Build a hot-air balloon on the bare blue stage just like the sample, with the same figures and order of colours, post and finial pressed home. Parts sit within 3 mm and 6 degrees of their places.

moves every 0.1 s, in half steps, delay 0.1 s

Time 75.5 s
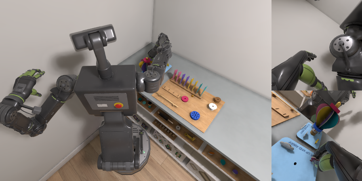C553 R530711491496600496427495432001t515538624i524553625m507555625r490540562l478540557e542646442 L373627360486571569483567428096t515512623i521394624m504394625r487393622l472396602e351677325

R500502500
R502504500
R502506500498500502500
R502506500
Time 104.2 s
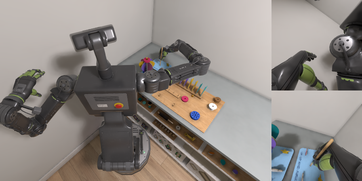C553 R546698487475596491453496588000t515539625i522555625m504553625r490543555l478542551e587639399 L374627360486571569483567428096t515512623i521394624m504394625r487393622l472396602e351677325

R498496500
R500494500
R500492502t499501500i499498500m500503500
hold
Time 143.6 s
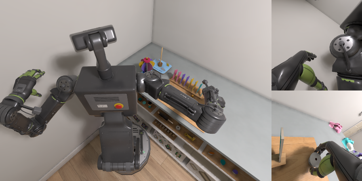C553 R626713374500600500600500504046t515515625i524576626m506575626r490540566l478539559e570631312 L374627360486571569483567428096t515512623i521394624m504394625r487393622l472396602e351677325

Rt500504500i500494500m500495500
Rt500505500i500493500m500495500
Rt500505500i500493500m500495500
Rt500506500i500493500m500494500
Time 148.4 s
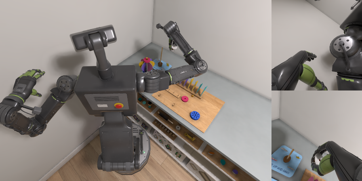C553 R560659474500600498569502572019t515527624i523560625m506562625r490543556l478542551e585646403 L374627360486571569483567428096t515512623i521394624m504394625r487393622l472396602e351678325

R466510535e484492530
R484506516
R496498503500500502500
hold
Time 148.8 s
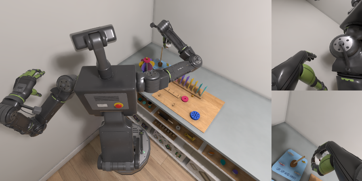C553 R553661482501600499567500574019t515527624i523560625m506562625r490543556l478542551e581644411 L373627360486571569483567428096t515512623i521394624m504394625r487393622l472396602e351677325

hold
hold
Rt501508499i499493498m500496499
hold
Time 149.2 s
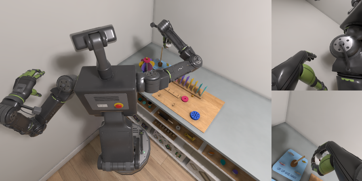C553 R553661482500600499567501574019t515527624i523560625m506562625r490543556l478542551e581644411 L374627360486571569483567428096t515512623i521394624m504394625r487393622l472396602e351677325

hold
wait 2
R502500500
hold
hold
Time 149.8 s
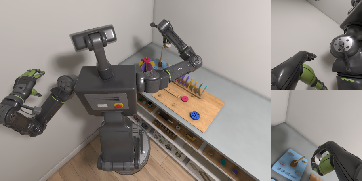C553 R553661481500600499567501574019t515526624i524559625m506562625r490543556l478542551e581644411 L374627360486571569483567428096t515512623i521394624m504394625r487393622l472396602e351677325

hold
R495504507497496492500
R489508512494492483500
R482512517493490477500
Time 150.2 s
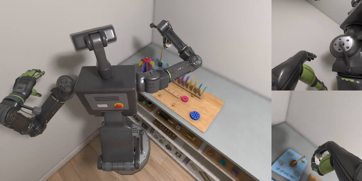C553 R553662482504600498566499575019t515526624i524559625m506562625r490543556l478542551e581644411 L374627360486571569483567428096t515512623i521394624m504394625r487393622l472396602e351677325

R480514519490488473500
R482512517491488475500
R485510512493492481500
R493506507497496490500
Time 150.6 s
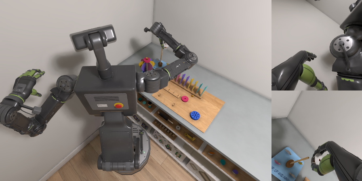C553 R550664485522597492559493581019t515526624i524559625m506562625r490543556l478542551e576645417 L373627360486571569483567428096t515512623i521394624m504394625r487393622l472396602e351677325

hold
hold
hold
hold
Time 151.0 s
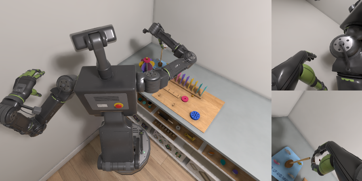C553 R549665486525596492557492581019t515526624i524559625m506562625r490543556l478542551e575645419 L374627360486571569483567428096t515512623i521394624m504394625r487393622l472396602e351677325

R489498510e493492509
R478498517e486482518
R476500517e488486516
R484504512
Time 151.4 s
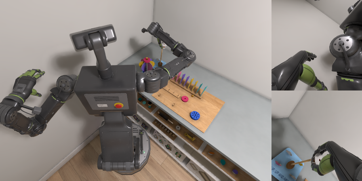C553 R546665488525597492557492581019t515526624i524559625m506562625r490543556l478542551e573643421 L374627360486571569483567428096t515512623i521394624m504394625r487393622l472396602e351677325

R493506507
R498508502
R500510500
R500512500
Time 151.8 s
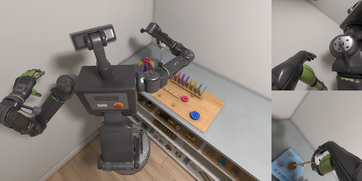C553 R545666489525597492558492581019t515526624i524559625m506562625r490543556l478542551e572643422 L373627360486571569483567428096t515512623i521394624m504394625r487393622l472396602e351677326

R500514500
R500518500
R500522502
R500524502
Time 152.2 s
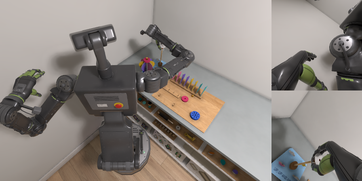C553 R545670489525597492557492581019t515526624i524559625m506562625r490543556l478542551e572644422 L373627360486571569483567428096t515512623i521394624m504394625r487393622l472396602e351677326

R502524500
R502522500
R500514500
Rt500509498m500497499
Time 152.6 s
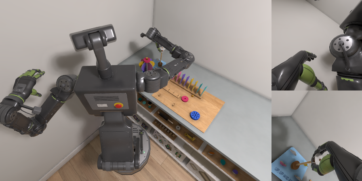C553 R545675489525597492557492581019t515526624i524559625m506562625r490543556l478542551e573647421 L373627360486571569483567428096t515512623i521394624m504394625r487393622l472396602e351677325

R500500500
hold
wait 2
Rt500504499i499496499m500498499
Rt501500500i500499500m500499500
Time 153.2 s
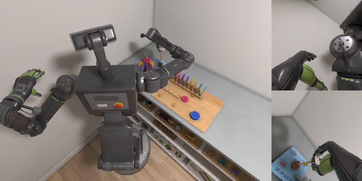C553 R545675489525597492557492581019t515527624i524559625m506562625r490543556l478542551e573647421 L373627360486571569483567428096t515512623i521394624m504394625r487393622l472396602e351677325

Rt500498500i500502500m500502500
Rt500496500i500505500m500504500
Rt500490500i501516500m500513500r500499502l500499501
Rt500489500i500518500m500515500r500496504l501498505
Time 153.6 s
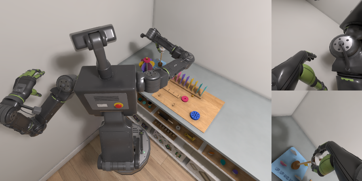C553 R545675489525597492557492581026t515523624i524563625m506566625r490543556l478542551e573647421 L373627360486571569483567428096t515512623i521394624m504394625r487393622l472396602e351677325

Rt500495500i500511500m500509500r500499505l500499504
Rt500501500i499503500r500499503l501498504
Ri500499500m500499500r500501504l501499504
Rt500501500l501499504
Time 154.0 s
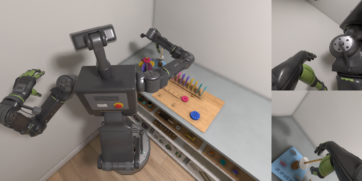C553 R545675489525597492558492581046t515517624i524577625m506577625r490541561l478539556e573647421 L373627360486571569483567428096t515512623i521394624m504394625r487393622l472396602e351677325

Rr500501503
Rr500500502
Rl500500501
Rr500499501
R502498500501500504500r500499501
R508498497500500512500
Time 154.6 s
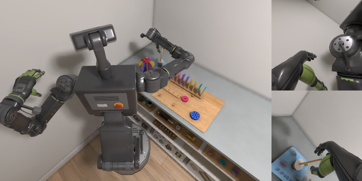C553 R545675489525597492557492581045t515517624i524577625m506577625r490541565l479539559e573647421 L373627360486571569483567428096t515512623i521394624m504394625r487393622l472396602e351677325

R511498494499498522500
R511500492504498528500
R509502493510500529500
R506504497516500528500
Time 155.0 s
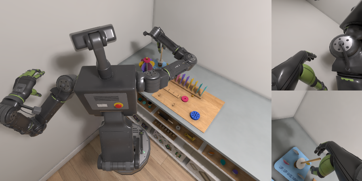C553 R546675488511599493558499582045t515517624i524577625m506577625r490540566l479539560e577648416 L373627360486571569483567428096t515512623i521394624m504394625r487393622l472396602e351677325

R504510499520500528500
R502516498520500528500
R502520498520500528500
R504524499520500528500
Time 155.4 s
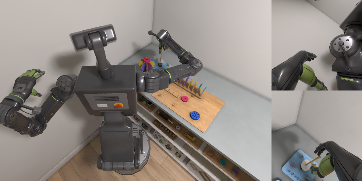C553 R546678487490599506558501582045t515517624i524577625m506577625r490540566l479539560e583650406 L374627360486571569483567428096t515512623i521394624m504394625r487393622l472396602e351677326

R504522499517500524500
R502518500515500520500
R500512500510500513500
R500504500505500505500
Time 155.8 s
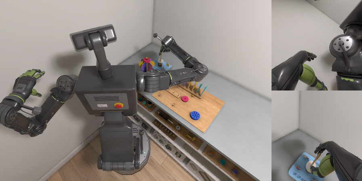C553 R546682488472594518558501582045t515517624i524577625m506577625r490540566l479539560e588650396 L374627360486571569483567428096t515512623i521394624m504394625r487393622l472396602e351677325

hold
hold
R498500502
hold
hold
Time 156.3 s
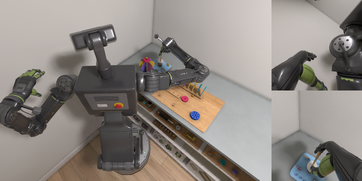C553 R546683487470593520558501582045t515517624i524577625m506577625r490540566l479539560e588650394 L374627360486571569483567428096t515512623i521394624m504394625r487393622l472396602e351677325

hold
R507486495
R517470490
R524458485
R528452480
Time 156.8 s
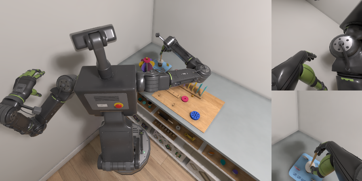C553 R548679486470593520558501582045t515517624i524577625m506576625r490540566l479539560e589648392 L374627360486571569483567428096t515512623i521394624m504394625r487393622l472396602e351677325

R524456483
R516466488
R509482495
hold
